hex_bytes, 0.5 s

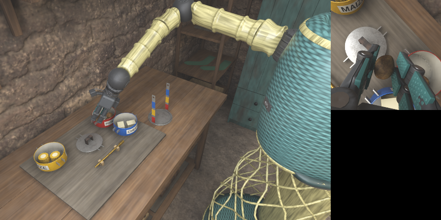R -282 683 781, -49 87 -1, 0 1 100, 33. Base. Camera 824, 3 63 77, 100 -4 0

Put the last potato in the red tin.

84DC9991B88980A6F7BB0800800800
